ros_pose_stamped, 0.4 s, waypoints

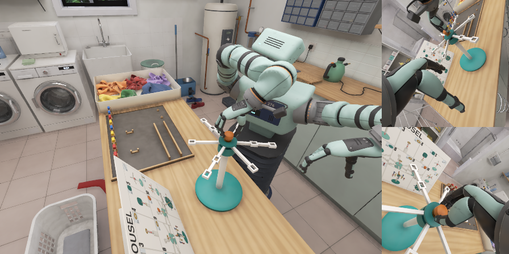R 525 42 295, -1 0 -100, 62 -78 0, 23, tips 12 20 104, 18 56 105, 3 56 105. L 502 296 308, 1 1 -100, -47 88 0, 81, tips 13 10 103, 18 -89 104, 3 -90 105. Base. Camera 935 231 647, -61 -51 -60, -66 75 2
right_pose: {position: {x: 0.5253, y: 0.0418, z: 0.2953}, orientation: {x: -0.945, y: -0.328, z: 0.005, w: 0.000}}
right_gripper: {position: 0.0235}
right_thumb: {thumb_x: 0.0118, thumb_y: 0.0202, thumb_z: 0.1044}
right_index: {index_x: 0.0176, index_y: 0.0563, index_z: 0.1053}
right_middle: {middle_x: 0.0032, middle_y: 0.0562, middle_z: 0.1050}
left_pose: {position: {x: 0.5020, y: 0.2962, z: 0.3080}, orientation: {x: -0.243, y: 0.970, z: 0.002, w: 0.006}}
left_gripper: {position: 0.0806}
left_thumb: {thumb_x: 0.0127, thumb_y: 0.0104, thumb_z: 0.1033}
left_index: {index_x: 0.0178, index_y: -0.0891, index_z: 0.1042}
left_middle: {middle_x: 0.0034, middle_y: -0.0896, middle_z: 0.1052}
base: {forward: 0.0000, left: 0.0000, turn_left: 0.000}

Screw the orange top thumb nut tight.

right_pose: {position: {x: 0.5258, y: 0.0422, z: 0.2962}, orientation: {x: -0.959, y: -0.285, z: 0.001, w: -0.002}}
right_gripper: {position: 0.0085}
right_thumb: {thumb_x: 0.0143, thumb_y: 0.0330, thumb_z: 0.1019}
right_index: {index_x: 0.0171, index_y: 0.0492, index_z: 0.1036}
right_middle: {middle_x: 0.0034, middle_y: 0.0527, middle_z: 0.1038}
left_pose: {position: {x: 0.5030, y: 0.2947, z: 0.3081}, orientation: {x: -0.243, y: 0.970, z: 0.003, w: 0.006}}
left_thumb: {thumb_x: 0.0127, thumb_y: 0.0103, thumb_z: 0.1033}
base: {forward: 0.0000, left: -0.0001, turn_left: 0.000}
